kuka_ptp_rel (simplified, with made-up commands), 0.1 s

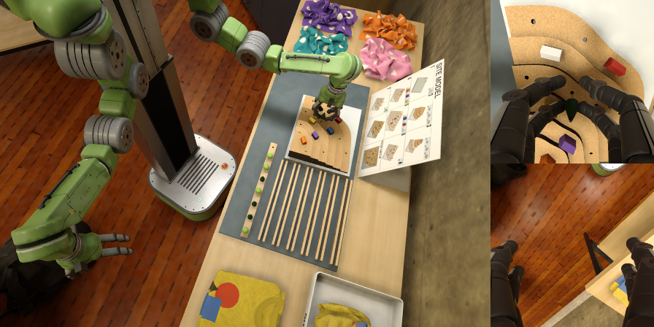R joints 62 -22 94 44 111 158 -9, 268 -549 222, 0 0 -100, 54 84 0, 126, tips 18 -74 147, 18 74 147, -18 74 147, -18 -74 147. L joints 11 3 51 52 49 -135 -129, 540 294 101, -1 1 -100, 98 22 -1, 15, tips 19 15 146, 18 -15 147, -18 -15 147, -18 15 146. Torso joints 777. Base. Camera 638 -431 1028, -23 36 -90, 83 55 1

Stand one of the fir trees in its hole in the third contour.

L: PTP_REL {A1 0.03, A2 1.21, A3 -0.74, A4 -0.79, A5 0.47, A6 -0.78, A7 -2.70}
